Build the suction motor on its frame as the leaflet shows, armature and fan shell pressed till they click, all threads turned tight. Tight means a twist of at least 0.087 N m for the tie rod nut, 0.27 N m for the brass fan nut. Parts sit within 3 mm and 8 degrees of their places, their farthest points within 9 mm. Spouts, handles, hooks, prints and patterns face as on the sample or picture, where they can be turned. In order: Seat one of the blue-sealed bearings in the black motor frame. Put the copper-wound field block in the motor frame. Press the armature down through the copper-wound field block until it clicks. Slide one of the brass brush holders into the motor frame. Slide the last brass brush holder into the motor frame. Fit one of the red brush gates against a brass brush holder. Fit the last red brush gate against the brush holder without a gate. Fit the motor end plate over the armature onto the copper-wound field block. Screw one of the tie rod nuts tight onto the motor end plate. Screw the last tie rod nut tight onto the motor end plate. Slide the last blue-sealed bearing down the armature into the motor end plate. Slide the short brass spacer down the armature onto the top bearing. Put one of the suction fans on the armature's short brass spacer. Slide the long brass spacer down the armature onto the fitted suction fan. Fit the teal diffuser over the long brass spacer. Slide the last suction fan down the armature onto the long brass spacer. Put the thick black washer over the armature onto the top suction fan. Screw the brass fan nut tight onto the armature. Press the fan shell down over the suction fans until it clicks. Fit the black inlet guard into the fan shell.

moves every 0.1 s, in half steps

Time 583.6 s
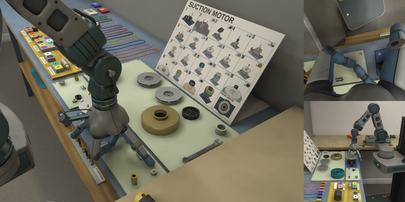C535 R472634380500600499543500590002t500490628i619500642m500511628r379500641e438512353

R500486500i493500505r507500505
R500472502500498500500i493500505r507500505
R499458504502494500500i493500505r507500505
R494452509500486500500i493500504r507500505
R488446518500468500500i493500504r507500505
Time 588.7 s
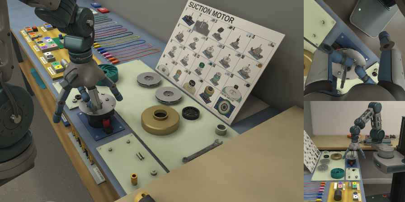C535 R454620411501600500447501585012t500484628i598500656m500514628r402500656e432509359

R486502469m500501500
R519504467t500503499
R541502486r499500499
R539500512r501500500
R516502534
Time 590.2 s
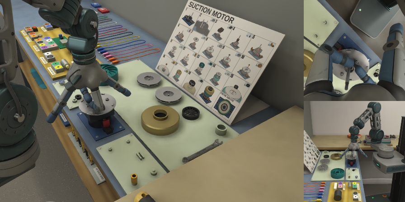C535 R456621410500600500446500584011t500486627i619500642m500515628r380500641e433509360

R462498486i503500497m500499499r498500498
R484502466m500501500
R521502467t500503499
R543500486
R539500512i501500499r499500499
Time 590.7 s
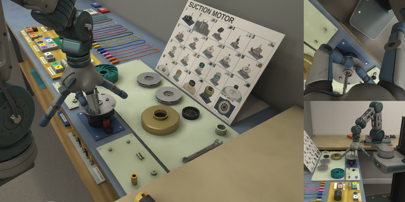C535 R454620405499600500445500584014t500486627i622500640m500519629r378500639e432508356

R516502534m500495498
R479506533m500494498
R457500514i501500499m500497499
R462498486m500499500r499500499
R486500469m500501500
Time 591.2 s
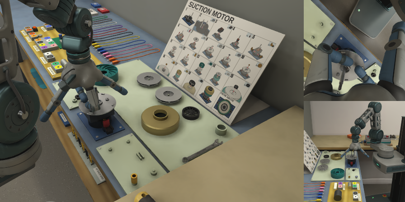C535 R452620409500600500446500584011t500483628i623500639m500514627r377500639e432508358

R520502469
R543502486
R539500512
R514502533m500495498
R479504533m500494498e500508520
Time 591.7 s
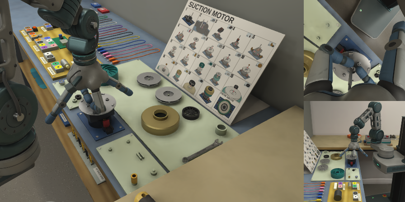C535 R457620409500600500446500584011t500486627i623500639m500516628r376500638e433508359

R458500514m500497499
R462498485m500499500
R482502468
R520502469m500501501
R543502486m500501500
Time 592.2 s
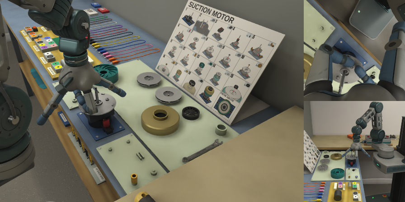C535 R453620406500600500446500584010t500486627i624500639m500515628r376500638e431509356

R539500512
R516502532m500495497
R477504532m500495498
R458500514
R462500486m500499500
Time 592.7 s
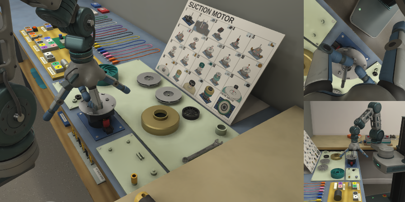C535 R455620411501600500447501585012t500483629i624500639m500514627r376500638e433509359

R482502468
R521502467t500503499m500501500
R543502486t500501500m500501500
R540500512
R518502534t500499500m500495498
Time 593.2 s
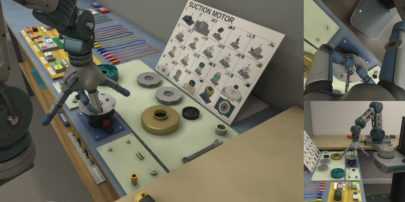C535 R456620407500600500445500584014t500486627i624500639m500519629r376500638e432509357

R479504533m500494498
R457498514
R462500486m500499500
R486502469t500504498m500501500
R523502468t500504499
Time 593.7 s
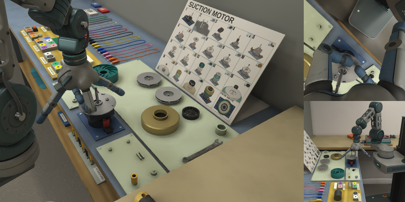C535 R451620408500600500446500584011t500484628i624500639m500513627r376500638e431508356

R543500486t500501500
R539500512
R516502534m500495497
R479504533m500494497
R457500514m500497499
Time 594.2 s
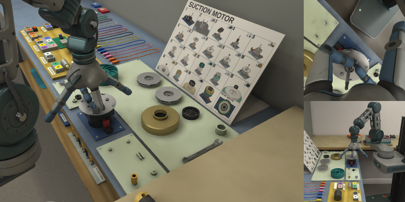C535 R455620411500600500446500584011t500485628i624500639m500515627r376500638e433509360

R461500488m500499500
R483502482
R516502493t500504498
R525502497t500502499
Rt500501500
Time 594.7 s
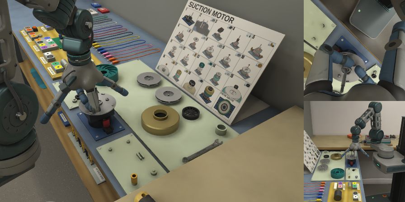C535 R454621408500600500446500584009t500486627i624500639m500514627r376500638e432508358

Rt500499500m500501500
hold
R501500496
R501498484
R507498477
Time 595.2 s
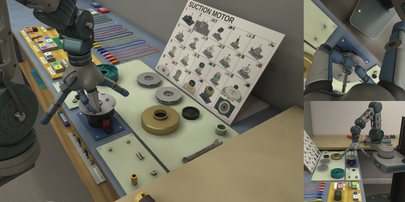C535 R454620408500600500446500584010t500485627i624500639m500515627r376500638e432508357

R518500491
R527504509
R509504526m500494498
R477504532m500494497
R459500514m500497499
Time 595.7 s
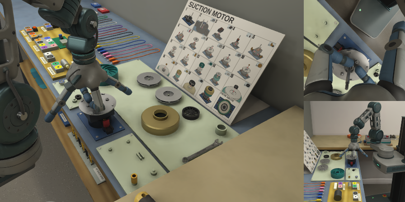C535 R455620410500600500446500584010t500485627i624500639m500514627r376500638e433509360

R462500487m500499500
R484502466t500504498m500501500
R523502468t500504499
R543500488t500501500
R539500512
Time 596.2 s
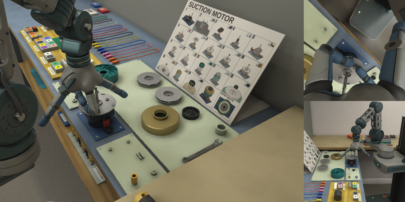C535 R453620405499600500445500584012t500486627i624500639m500517629r376500638e432508356

R516502532
R477504532m500494497
R456498516m500497499
R462500487m500499500
R488502469
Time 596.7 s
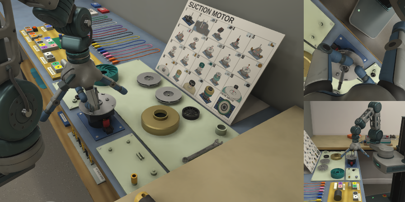C535 R452620409500600500446500584012t500483629i624500639m500514627r376500638e432508358

R523502468t500504498
R543500486t500501499
R540500512
R518504534
R477504532m500494496
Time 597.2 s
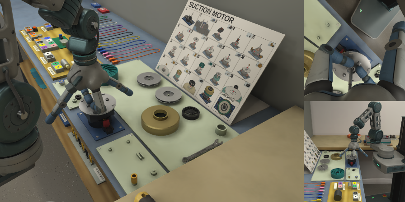C535 R457621409500600500446500584011t500486627i624500639m500516628r376500638e434508359

R458498514e488502498
R462500487m500499500
R484502468m500501500
R524500470t500503499m500501501
R545500486
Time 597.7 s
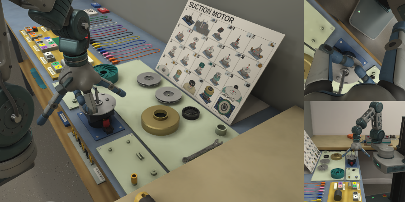C535 R452620407500600500446500584010t500485627i624500639m500514627r376500638e431508356

R539500512
R512504531m500495497
R477504532t500499500m500494496
R457498514m500497498
R462500487m500499500
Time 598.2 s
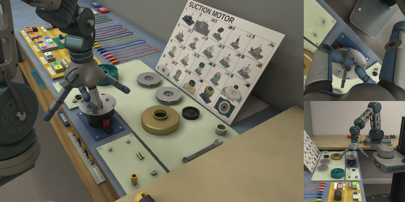C535 R454620411501600500447501585013t500482630i624500639m500514627r376500638e433509359

R484502468t500504498m500501501
R523502468t500504498
R543500486
R539500512t500500499
R514502531t500499500m500495497
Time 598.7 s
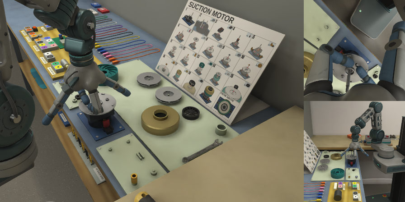C535 R457620407500600500446500584014t500486627i624500639m500519630r376500638e433508357

R477504532m500494496
R457498514
R462500487m500499499
R484502468t500504498
R523500468t500504498m500501501
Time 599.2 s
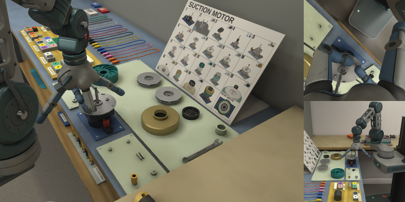C535 R451620408500600500446500584010t500484628i624500639m500514627r376500638e432508357

R543500486
R540500512t500501500
R521502537t500499500m500496498
R481504535m500494496
R457498514m500497498
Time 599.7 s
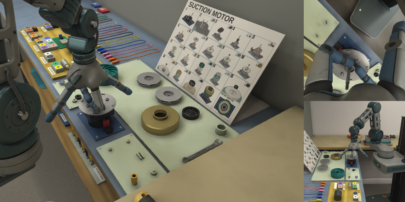C535 R456620410500600500446500584011t500486627i624500639m500516628r376500638e433508360

R462500487m500499499
R486502469t500505497
R523500468m500501501
R543500486t500501500
R539500512
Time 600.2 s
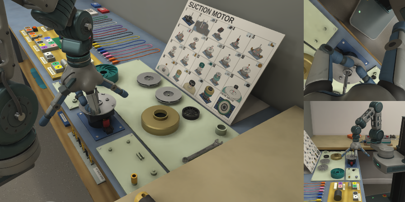C535 R455620406500600500445500584015t500486627i624500639m500520631r376500638e432508356

R512502531m500494496
R477504532m500494496
R459500514
R464500487m500499500
R486500469t500504497
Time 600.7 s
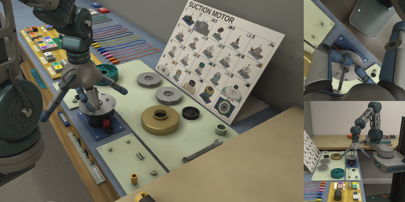C535 R452620409500600500446500584012t500483629i624500639m500514627r376500638e432508358

R521500467t500504497m500501500
R543500486t500501499m500501500
R540500512
R512502531m500494496
R477502534m500493496
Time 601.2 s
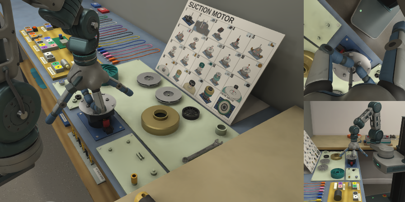C535 R457620408500600500446500584011t500486627i624500639m500516628r376500638e434508359

R456500516m500497499
R462500487m500499500
R486500469
R523500468t500504498
R543502486t500501500
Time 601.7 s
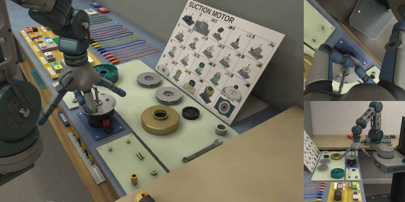C535 R453620406500600500446500584010t500486627i624500639m500515628r376500638e432508356

R539500512m500499499
R512502531e508508524
R477504532m500494496
R457498514
R463500491m500499500
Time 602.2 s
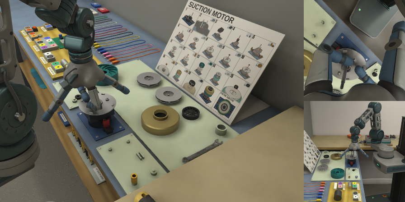C535 R454620410501600499447501585013t500482630i624500639m500514627r376500638e433509359

R487502485t500504497m500501500
R516502493500492500500t500504497
R525502497500458500500t500502498
R513502498500418500500t500501499
R500500500500396500500
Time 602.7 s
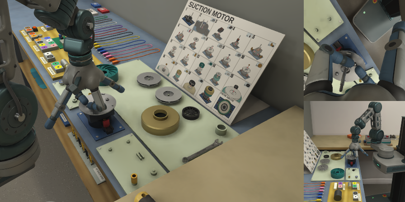C535 R454621408500600500423500564009t500486627i624500639m500515627r376500638e432508358

R500500500500400500500t500499501
R500500500500436500500
hold
hold
hold
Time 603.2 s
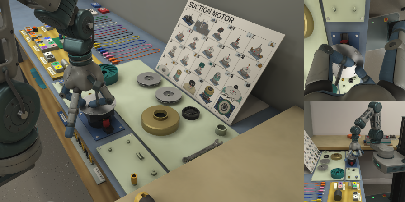C535 R454621408500600500402500522010t500485628i624500639m500515627r376500638e433508358

Rt500505500m500495500
hold
Rt500505500
Rt500505500
R500502498t500503497m500496496r501500501
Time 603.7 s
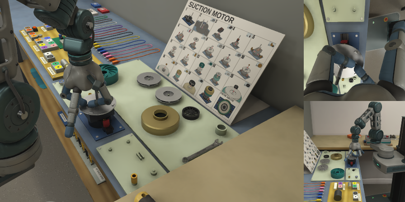C535 R454620408500600500402500522003t500490629i624500639m500512628r376500638e433508358

Rt500507491i497500502m500488487r505500504
Rt500511485i494500505m500481478r507500506
Rt500513485i493500506m500480477
Ri493500505r507500505
Ri493500505r507500505
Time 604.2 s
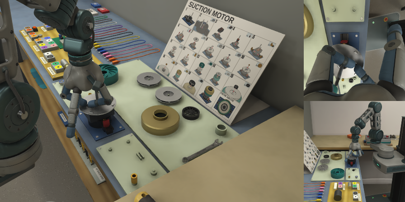C535 R454621408500600500402500522003t500490627i616500645m500512627r384500645e433508358

Ri493500505r507500505
Ri493500505r507500505
Ri493500505r507500505
Ri493500504r507500504
Ri493500504r507500504
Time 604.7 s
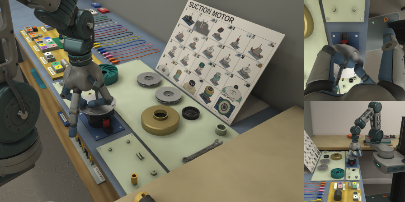C535 R454621408500600500402500522003t500490627i606500652m500512627r394500651e433508358

Rt500513487i509500493r492500494
Ri517500488r482500487
Ri517500488r482500487
Ri514500488r486500488
hold
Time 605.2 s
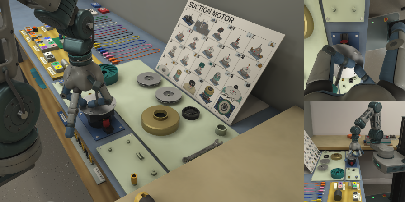C535 R454621408500600500402500522003t500490628i621500640m500512627r378500640e433508358

hold
hold
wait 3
R500502498500518500500
R500502498500538500500
R500502498500548500500
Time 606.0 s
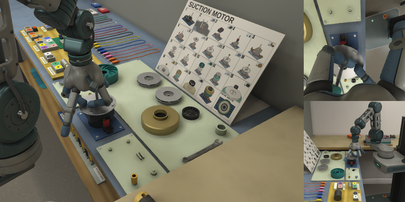C535 R454621408500600500406500534003t500490628i624500637m500512627r378500639e433508358

R500502500500546500500
R500502500500528500500
R500502500500512500500
hold
hold
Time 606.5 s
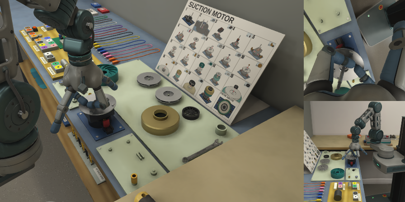C535 R454621408500600500416500554003t500490627i624500637m500512627r378500639e433508358

R500502500500518500500
R500502500500538500500
R500502500500548500500
R500502500500546500500
R500502500500528500500
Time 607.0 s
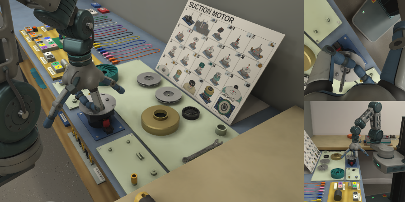C535 R454621408500600500433500574002t500490627i624500637m500511627r378500639e433508358

hold
R500502500500502500500
hold
R500502500500504500500
R500502500500514500500
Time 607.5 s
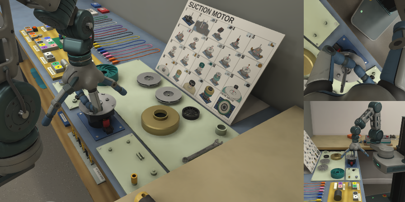C535 R454621408500600500439500580002t500490627i624500637m500511627r378500639e433508358

R500502500500526500500
R500502500500532500500
R500502500500532500500
R500502500500522500500
hold
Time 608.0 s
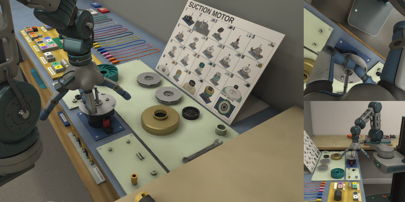C535 R454621408500600499459501591002t500490627i624500637m500511627r378500639e433508358

hold
R500502500500514500500
R500502500500528500500
R500502500500534500500
R500502500500532500500
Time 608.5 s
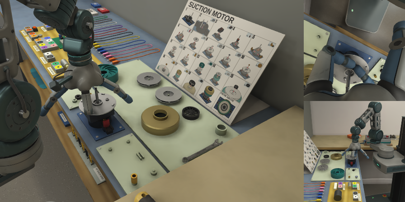C535 R454621408500600499477501597002t500490627i624500637m500511627r378500639e433508358

R500502500502522500500
hold
hold
Rt500510491i502500499m500485484r497500498
Rt500503497i501500500m500494495r499500499
Rt500499500i499500501m500501500r501500501
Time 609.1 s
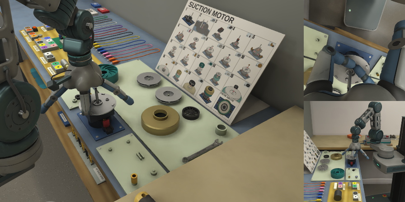C535 R454621408500600500483500598002t500490627i626500636m500511627r376500637e433508358

Rt500496500i499500500m500503500
Rt500494500i501500499m500506500
Rt500488500i499500500m500513500r499500500
Ri499500501m500510500
Rm500506500
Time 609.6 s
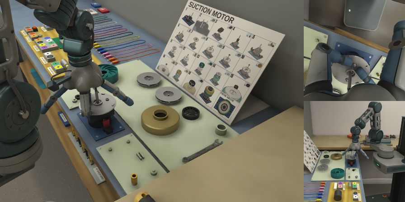C535 R454621408500600500483500599023t500480627i624500637m500521627r376500638e433508358

hold
hold
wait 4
R500496500
R500486500
R500474500
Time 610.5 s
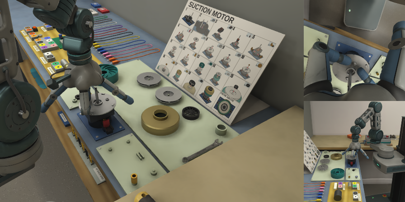C535 R454619408500600500483500599026t500477627i624500638m500523627r376500638e432508357

R500474502
R497478506498502500500
R488480518498506500500
R477482534500510500500
R471484545500514500500
